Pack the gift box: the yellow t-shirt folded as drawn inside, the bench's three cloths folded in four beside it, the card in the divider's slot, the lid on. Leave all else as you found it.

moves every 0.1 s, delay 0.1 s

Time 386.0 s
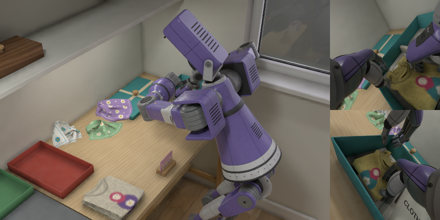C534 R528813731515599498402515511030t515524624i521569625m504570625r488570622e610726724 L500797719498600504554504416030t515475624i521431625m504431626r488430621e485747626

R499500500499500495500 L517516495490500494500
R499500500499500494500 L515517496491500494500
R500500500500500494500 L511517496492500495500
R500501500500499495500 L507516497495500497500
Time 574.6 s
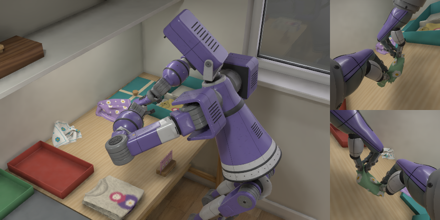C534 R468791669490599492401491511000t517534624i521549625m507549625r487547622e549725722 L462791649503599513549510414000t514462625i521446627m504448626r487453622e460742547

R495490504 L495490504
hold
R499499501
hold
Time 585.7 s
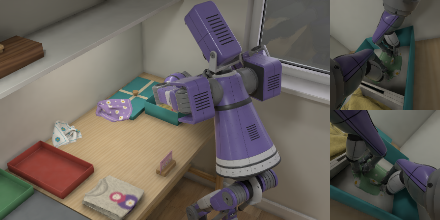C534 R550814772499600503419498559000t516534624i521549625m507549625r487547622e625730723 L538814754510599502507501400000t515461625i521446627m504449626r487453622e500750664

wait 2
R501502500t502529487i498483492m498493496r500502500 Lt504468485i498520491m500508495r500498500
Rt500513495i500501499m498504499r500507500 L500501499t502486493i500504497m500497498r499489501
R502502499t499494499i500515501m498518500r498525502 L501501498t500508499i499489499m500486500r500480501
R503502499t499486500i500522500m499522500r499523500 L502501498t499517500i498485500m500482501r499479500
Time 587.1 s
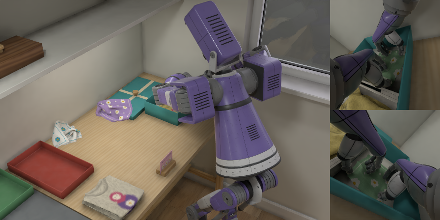C534 R551815771499600503419498559043t515515624i521573625m504574625r488573621e627730723 L539815753510599502507501400035t515477625i521429625m504426625r488429621e500751663

Rt501521496i500491498m500495499 L501500499t500493499i500502500m500501500r500503500
R501500499t501514497i500493499r500498500 L501500498t500492499i500503500
Rt499490502i500506501m500502500r500504500 L501500499t501493499i500503500m500502500
Ri500508502m500503501 Lt500496499m500502500r500502500
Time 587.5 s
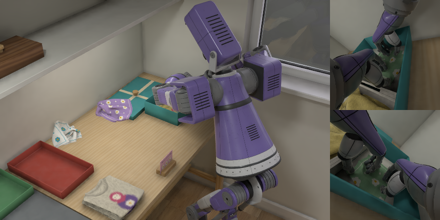C534 R552815771499600503419498559016t516536621i521565623m504569624r488569621e628730722 L540815753510599502507501400029t515472624i521430625m504427625r488431621e500751663

Rt499487503m500503501 Lt500499500r500502500
Lt500501501r500502500
Lt500502501
Lm500501500r500502500
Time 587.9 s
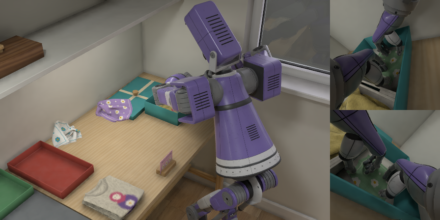C534 R552815770499600503419498559037t515521624i521572625m504573625r488573621e628730722 L540815753510599502507501400025t515470624i521432625m504429625r488434621e500751663

Lt500501500
R500498500 L500498500t500501500
R500495500 L500495500t500501500
R500490500 L499490500
R499486500 L499487501t500506500i500497500r500493500
R498483500 L498483501
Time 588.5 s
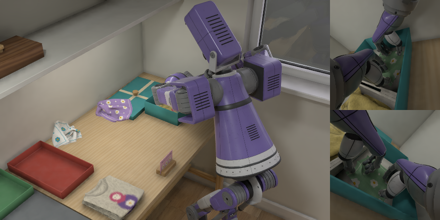C534 R552813770499600503419498559037t515521624i521572625m504573625r488573621e628729722 L540813753510599502507501400026t515471624i521432625m504429625r488435621e499750663

R497480500 L498480500e492488502
R496475501 L496475499501499500500e488486501
R494471500500499501500 L495471498
R492467500500499502500e503483500 L491467495502498501500
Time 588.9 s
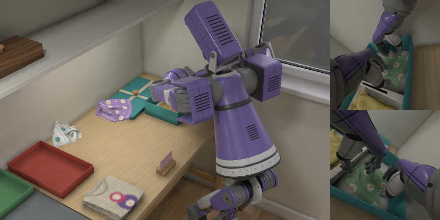C534 R551804771499600503419498559037t515521624i521572625m504573625r488573621e630725722 L539804753510599502507502400033t515477624i521429625m504429625r488429621e496746664

R490466498500499502500 L488466492502498501500
R490469496500498502500 L485468490502498502500
R490474494500497502500 L484474488502498502500
R491478493501497502500 L483479487502497502500
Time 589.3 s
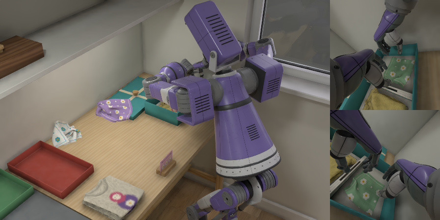C534 R547792770496600503418495557037t515521624i521572625m504573625r488573621e631719722 L535792750509599506510505401033t515477624i521429625m504429625r488428621e488740661

R491482490501497502500 L482483486501497502500
R492488490501498502500 L484488488501498502500
R494492493501498501500 L488492491501499502500e487493493
R497496496 L494496495
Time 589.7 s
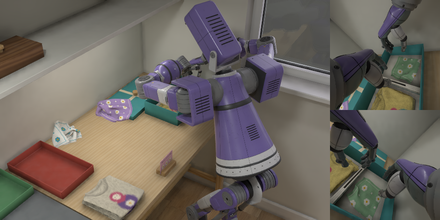C534 R543783766493600504416492554037t515521624i521572625m504573625r488573621e633717722 L527783745505599509514508401033t515477624i521429625m504429625r488428621e480738657

R499499499
L500500500
hold
hold
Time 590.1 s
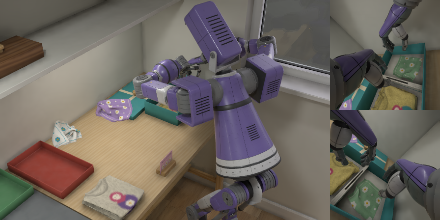C534 R542782765493600505415491553037t515521624i521572625m504573625r488573621e633717722 L526782743504599509514509401033t515477624i521429625m504429625r488428621e478736656

hold
hold
hold
R499500499
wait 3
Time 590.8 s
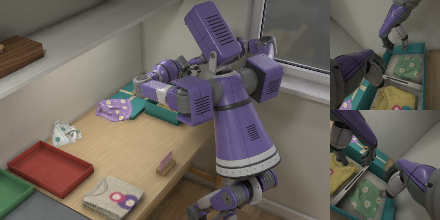C534 R542782765493600505415491553037t515521624i521572625m504573625r488573621e633717722 L525782743504599509514509401033t515477624i521429625m504429625r488428621e478736656

B501500504
B502499513
R500501501 B505497527
B507496542
B510495555
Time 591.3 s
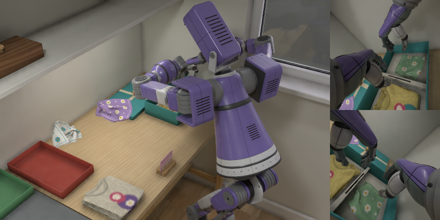C534 R536782765493600505414491549037t515521624i521572625m504573625r488573621e628717725 L520782742503599510517509402033t515477624i521429625m504429625r488428621e476736653

B512495565
B513494571
B513494576
B514493577
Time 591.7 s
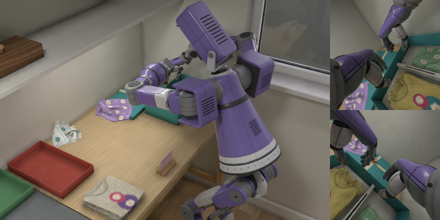C534 R508782760492600503406492533037t515521624i521572625m504573625r488573621e606717737 L497782735502599510534509407033t515477624i521429625m504429625r488428621e469736640

B513494573
B512494567
B510495559
B509495549
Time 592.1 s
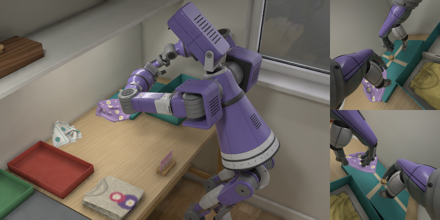C534 R480782750492600501401492515037t515521624i521572625m504573625r488573621e577717747 L473782723500599510552509415033t515477624i521429625m504429625r488428621e464736622

B506497535
B504498521
hold
hold
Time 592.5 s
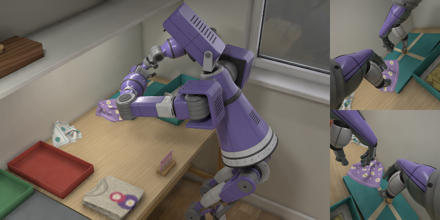C534 R462782740492600500400492502037t515521624i521572625m504573625r488573621e561717749 L459782713499599510562509422033t515477624i521429625m504429625r488428621e463736613

hold
hold
hold
R495503500500499500500t500496500i500504500m500504500r500504500 L495505497500497500500t500505500i500495500m500495500r500495500
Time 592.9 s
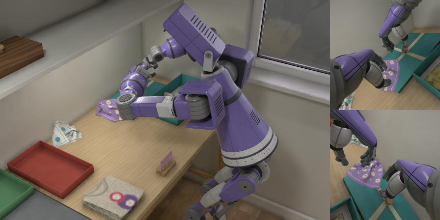C534 R461782740491600500400491502037t515521624i521572625m504573625r488573621e561717749 L459782712499599510563509423033t515477624i521429625m504429625r488428621e463736613

R490506500500497500500 L489510494499493500500t500507500i500494500m500493500r500494500
R484510500500496499500r500503500 L482517492498489500500
R480512500500495499500 L479520491498486500500
R479515500500494499500 L480523491498485500500i500499500
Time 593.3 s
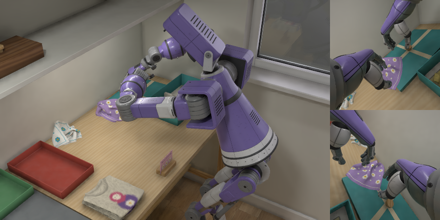C534 R458784740492600500400492498044t514517624i521576625m504576625r488577621e557718748 L454786710498600509569508428044t515483624i521424625m504423625r488423621e463738613

R481516500500493499500 L482523492498484501500
R484517501500494499500 L486522495498484501500
R486518501500494499500 L488522497498484500500
R487518502501494499500 L490522499498486500500e509507514
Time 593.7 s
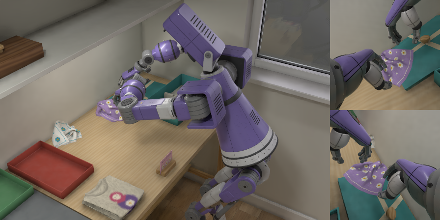C534 R451790739494600499401494490044t514517624i521576625m504576625r488577621e548724744 L447794707496600505582506443046t515484624i521423625m504422625r488423621e466743615

R489519502501494499500 L493522501498487500500e510506516
R490520502501494499500 L496521503499489500500
R492520502500495499500 L498521504499492499500
R495516502500496500500 L499516503499495499500
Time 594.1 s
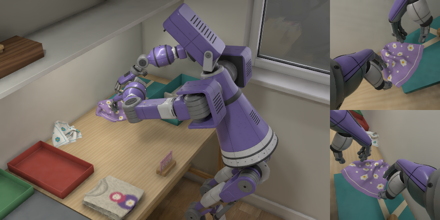C534 R446798740496600499402496481044t514517624i521576625m504577625r488577621e541731740 L444803707496600502592504461046t515484624i521423625m504422625r488423621e470746621

R497511501500497500500 L500510503500496500500
R499506501
L500502500
hold
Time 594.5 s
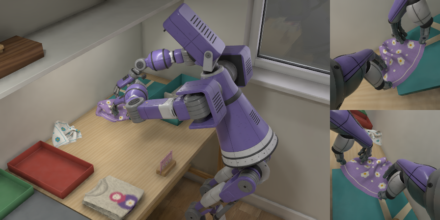C534 R444804741497600499403496476044t514517624i521576625m504577625r488577621e537735737 L443809708497600501595503468046t515484624i521423625m504422625r488423621e473749624

L500500500
hold
hold
R500499501
hold
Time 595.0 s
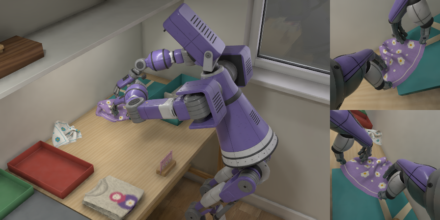C534 R444804741497600499403496476044t514517624i521576625m504577625r488577621e537735737 L443809708497600501595504468046t515484624i521423625m504422625r488423621e473749624

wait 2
R500501500 L500501501
R500503500 L500504501
R500506500 L501507500
R500507500 L501508500
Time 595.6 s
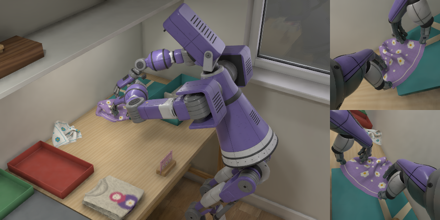C534 R444804741497600499403496476044t514517624i521576625m504577625r488577621e537736737 L443810708497600501595504468046t515484624i521423625m504422625r488423621e473749625

R500508500 L500509500
R500508500 L500509500
R501508500 L500510500
R500507500 L500509500
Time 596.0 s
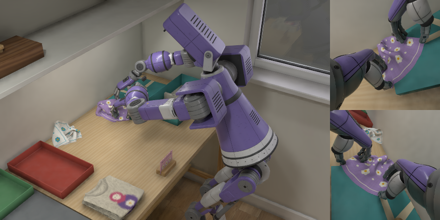C534 R444807741497600499403496476044t514517624i521576625m504577625r488577621e537738736 L443813708497600501595504468046t515484624i521423625m504422625r488423621e474751625

R500505500 L500507500
R500504500 L500505500
hold
hold
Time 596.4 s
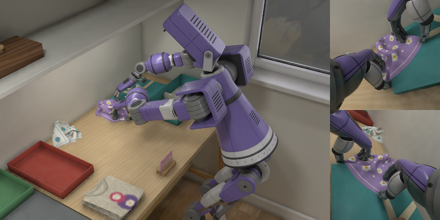C534 R444810741496600499403496476044t515517624i521576625m504577625r488577621e536739735 L443816708497600501595504468046t515484624i521423625m504422625r488423621e475752625

hold
Rt501500500
Rt501503500i500498500m500499500r500499500 Lt500499500i500501500m500501500r500501500
Rt500506500i500495500m500495500r500495500 Lt500496500i500504500m500504500r500505500
R499501500t500505500i500495500 L499501500
Rt500505500i500495500m500495500r500495500 Lt500496500i500504500m500504500r500505500
Rt500504500i500495500m500496500r500495500 Lt500497500i500504500m500504500r500505500
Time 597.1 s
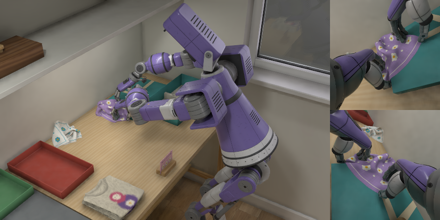C534 R444810741497600499403497476037t515521624i521572625m504573625r488573621e536739735 L444816708497600501595503468041t515481624i521426625m504425625r488426621e475752625

Rt500504500i500495500m500496500 Lt500497500i500504500m500504500r500505500
Rt500505500i500495500m500496500r500495500 Lt500497500i500504500m500504500r500505500
Rt500505500i500495500m500496500r500496500 Lt500496500i500504500m500504500r500505500
Rt500505500i500495500m500496500r500496500 Li500504500m500504500r500505500
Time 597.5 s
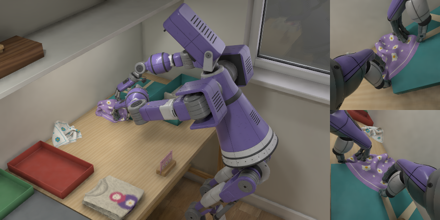C534 R444810741497600499403497476028t515524625i521566625m504568625r488568621e536739735 L443816708497600501595503468034t515479624i521431625m504430625r488432621e475752625

Rt500505500i500495500m500495500r500496500 Lt500496500i500504500m500504500r500505500
Rt500505500i500495500m500495500r500496500 Lt501496500i500504500m500504500r500505500
Rt500506500i500494500m500495500r500495500 Lt501496500i500504500m500504500r500505500
Rt500506500i500494500m500495500r500495500 Lt500496500i500504500m500504500r500505500
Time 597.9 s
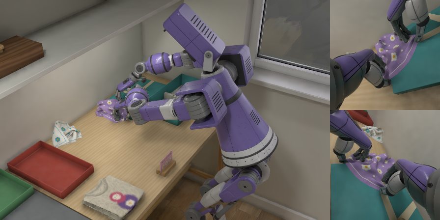C534 R444810741497600499403496476018t515529625i521561626m504563625r488563621e536739735 L443816708497600501595503468026t514476624i521435625m504435625r488438621e475752625

Rt500506500i500494500m500495500r500495500 Lt500495500i500504500m500504500r500505500
Rt500506499i500494499m500495500r500495500 Li500505500m500504500r500505500
Rt500507499i500493499m500495500r500495500 Lt500495500i500505500m500504500r500505500
Rt500506500i500494499m500495500r500495500 Lt500495500i500505500m500505500r500505500
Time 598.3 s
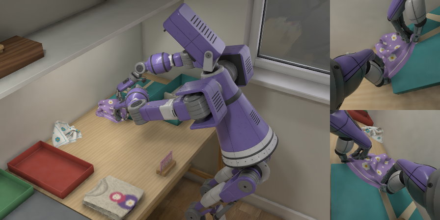C534 R444810741497600499403496476005t515535625i521553626m504557625r488556621e536739735 L443816708497600501595503468016t515471624i521441625m504440625r488445622e475752625

Rt500506500i500495499m500494500r500495500 Lt500495500i500505500m500505500r500505500
Rt500502499m500493499r500495500 Lt500495500i500505500m500505500r500505500
R500502500i500497499m500492498r500495500 Lt500494500i500506500m500505500r500504500
Rt501516495i499492497m500495497 Lt500493500i500506499m500505500
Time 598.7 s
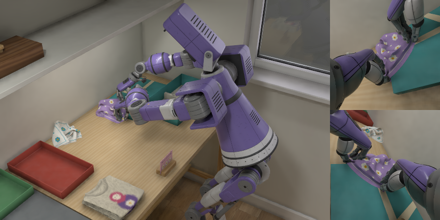C534 R443809741496600499403496476001t515536626i521551626m504553627r487550622e536739735 L443816708497600501595504468007t515468625i521446626m504446625r488451622e475752625

Rt503529489i498486494m501493495 Lt500496499i500507498m500506499
Rt505539482i497480490m501490493 Lt501494499i500504499m500504500
Lt502484495i499508497m501503498
Rm502489494 Lt503472490i498514494m501506496
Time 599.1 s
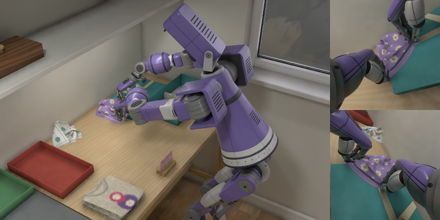C534 R444810741496600499403496476000t515537625i521549625m503553626r487547622e536739735 L443816708496600501595504468002t514467625i521450626m504450626r488453622e475752625

Lt505463482i498520490m501509494
hold
Lt506464483
L499502500
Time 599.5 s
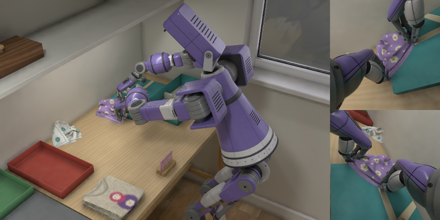C534 R444810741496600499403496476000t515538625i522550626m505553626r487547622e536739735 L443816708496600501595504468000t514464625i520450626m504450625r488453622e475752625

R499502500
L498502501
R499502499
R499502500
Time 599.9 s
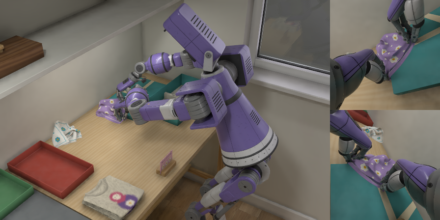C534 R443809741496600499403496476000t515538625i522550626m505553626r487547622e536739735 L443816708497600501595504468000t514464625i520450626m504450625r488453622e475752626

hold
R499502500 L498502500
hold
R498502500 L498502501
hold
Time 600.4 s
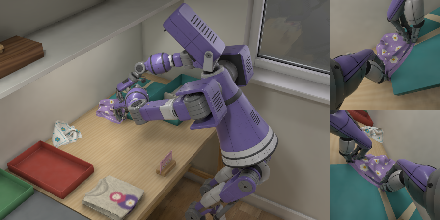C534 R443809741496600499403496476000t515538625i522550626m505553626r487547622e536739735 L443816708497600501595504468000t514464625i520450626m504450625r488453622e475752626

L498502501
R499502499
hold
R498502499 L498502500
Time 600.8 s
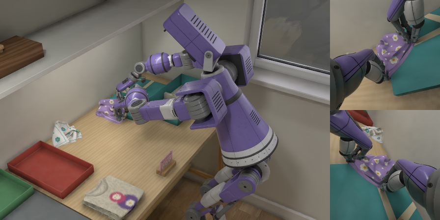C534 R443809741496600499403496476000t515538625i522550626m505553626r487547622e535739734 L442816709497600501595504468000t514464625i520450626m504450625r488453622e475752626

hold
hold
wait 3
R499500499 L499500500
R499498499 L498498499
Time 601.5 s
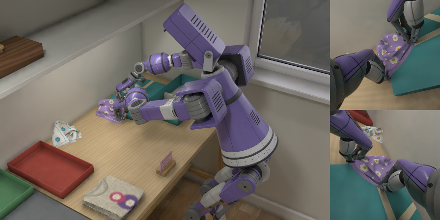C534 R442809741496600499403496476000t515538625i522550626m505553626r487547622e535739734 L442816709497600501595504468000t514464625i520450626m504450625r488453622e475752626

R499495499 L498494498
R500492499e501491504 L498490497
R500490498 L499488497e493492496
R501490497 L500487497
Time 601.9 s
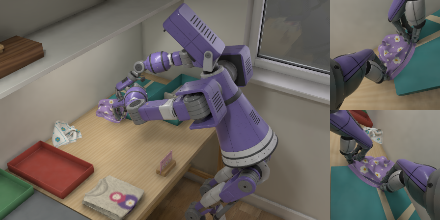C534 R442807740497600499403496476000t515538625i522550626m505553626r487547622e535738735 L441813707497600501595504468000t514463625i520449626m504450625r488453622e474751625

R501489497 L500486497
R501489497500501501500 L500486496500501501500
R501488496500501502500 L502485496
R503489496500501502500 L503485496501502502500
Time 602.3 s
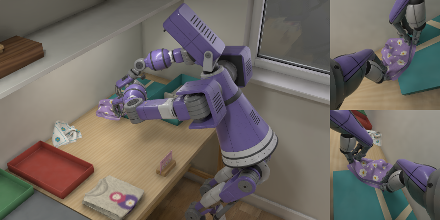C534 R442803739495600499403495477000t515538625i522550626m505553626r487547622e537734737 L442808706495600502594505467000t514463625i520449626m504450625r488453622e471748622

R504489494499501502500 L503483496501502502500
R505488493499501503500 L504482495501502502500
R505489493499501503500 L504483495501502502500
R505490493499501502500 L504484495500502502500
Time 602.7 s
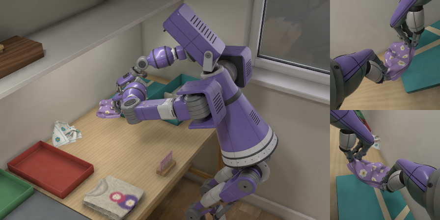C534 R444798736492600499403492478000t515538625i522550626m505553626r487547622e541731740 L443800704493600503593508464000t514463625i520449626m504450625r488453622e468746619

R504492494 L503488496500501501500
R503494496 L503491498500501501500e496493497
R502497498500500501500 L502496499
hold
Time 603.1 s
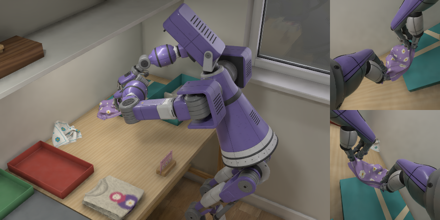C534 R445795734490600498403490479000t515538625i522550626m505553626r487547622e544728742 L444795703490599504592510463000t514463625i520449626m504450625r488453622e466744616

L500500500
hold
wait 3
L500501499
hold
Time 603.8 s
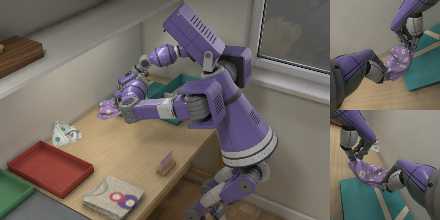C534 R446794734490599498403489479000t515538625i522550626m505553626r487547622e544728743 L444795703490599504592510462000t514463625i520449626m504450625r488453622e466743616

hold
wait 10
R500495499 L500494499500499501500
R500489499500500501500 L501488497
R501482498500500502500 L503481495499499502500
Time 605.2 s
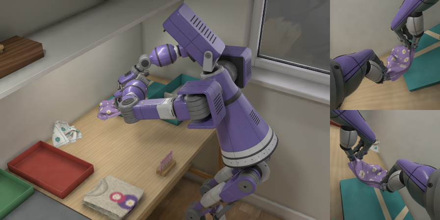C534 R445793734489599498403489479000t515538625i522550626m505553626r487547622e545727743 L444794702490599504592511463000t514463625i520449626m504450625r488453622e466743616

R502479498501499502500e506486504 L504478494499499502500
R502476497501499502500 L505475494498499503500
R503475497500499502500 L506474492498499503500
R503475496500498503500 L506474492498499503500
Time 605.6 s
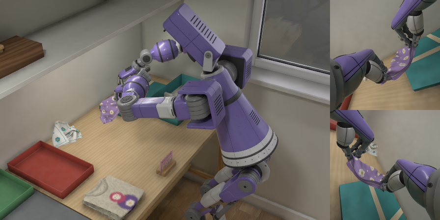C534 R446784733486599499403486478000t515538625i522550626m505553626r487547622e547722744 L446785700486599502592514464000t514463625i520449626m504450625r488453622e464739615

R503475496501498503500 L507475491498498502500e496486498
R504475495501499503500 L508475491499498503500e496485499
R504475495500499503500 L508475491499498503500
R505476495499498503500 L508476491499498503500
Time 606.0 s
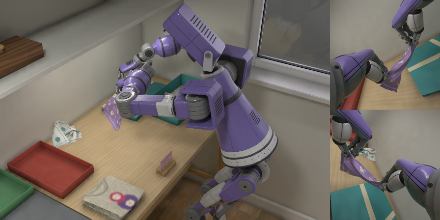C534 R447774731482598500405482476000t515538625i522550626m505553626r487547622e551718746 L449774696482598500593517466000t514463625i520449626m504450625r488453622e463734614

R506475494499498504500 L509475490499498504500
R507476493499498504500e511489503 L510476489499498504500
R507476492499498504500 L511477489499498504500
R507476492499498504500 L511476488499498504500
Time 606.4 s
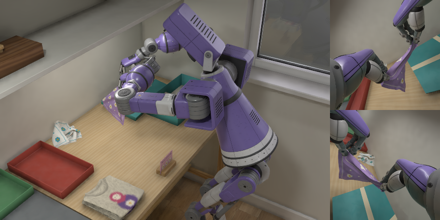C534 R449765729477597498406478474000t515538625i522550626m505553626r487547622e555715748 L452765692477597498592521468000t514463625i520449626m504450625r488453622e462729613

R508479492499498503500 L512478488499498503500e497482500
R508478492500498503500 L512478488499498503500e497475500
R508481493500498503500 L511482489499498503500e499474501
R506485494500498503500 L509485492499499503500e500478501
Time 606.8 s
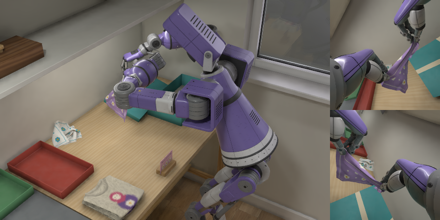C534 R452756726472596497408473471000t515538625i522550626m505553626r487547622e560712749 L456756687472596497592526471000t514463625i521449626m504450625r488453622e461722613

R504491496 L506490494499499502500e500486500
R502495498 L504495496e500493500
Le501496501
hold
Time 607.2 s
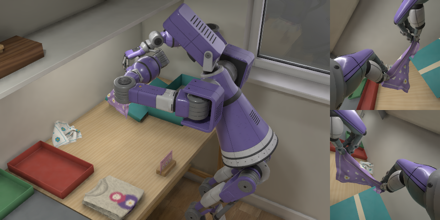C534 R454751723470595496410470470000t515538625i522550626m505553626r487547622e562711749 L459751685469595496592529472000t514463625i521449626m504450625r488453622e461715613

hold
hold
hold
hold
B498503499
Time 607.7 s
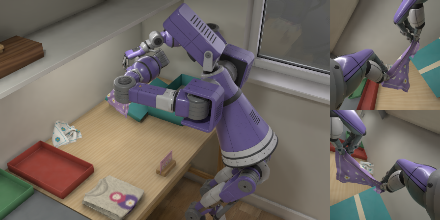C534 R454751723470595496410470470000t515538625i522550626m505553626r487547622e562711749 L459751685469595496592528472000t514463625i521449626m504450625r488453622e461715613

B493510497
B487519495
R500499498500500501500 B482526493
B480529493
